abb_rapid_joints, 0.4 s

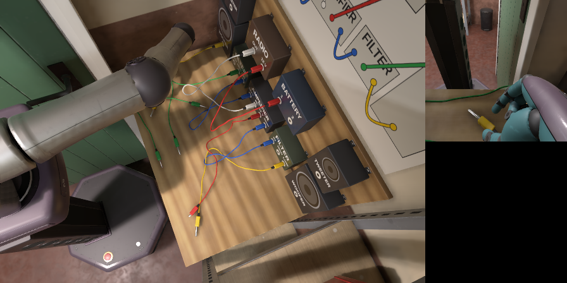R joints -11 95 48 52 144 -94 80, 411 231 38, -18 -52 -84, -94 33 0, 15, tips 15 25 124, 15 67 125, 6 43 74, -10 41 66, -21 39 60. Torso joints 839. Base. Camera 404 -233 892, 15 27 -95, 92 -38 4
MoveAbsJ [-11.4,94.8,48.3,52.0,143.7,-94.2,79.9], vmax, fine, tool0;
g_MoveTo 14.7;
Set_thumb [15.0,25.5,124.0];
Set_index [15.3,67.2,125.4];
Set_middle [6.5,43.2,73.7];
Set_ring [-9.7,40.6,66.5];
Set_little [-21.3,38.7,60.0];
Set_torso [839.4];
Set_base [0.0,0.0,0.0];

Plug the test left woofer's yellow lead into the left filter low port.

MoveAbsJ [-11.3,97.4,47.8,50.4,142.7,-93.0,78.7], vmax, fine, tool0;
g_MoveTo 14.8;
Set_thumb [15.6,25.5,124.0];
Set_index [15.2,67.5,125.4];
Set_ring [-9.7,40.7,66.6];
Set_little [-21.1,38.6,60.0];
Set_base [0.2,0.1,0.0];
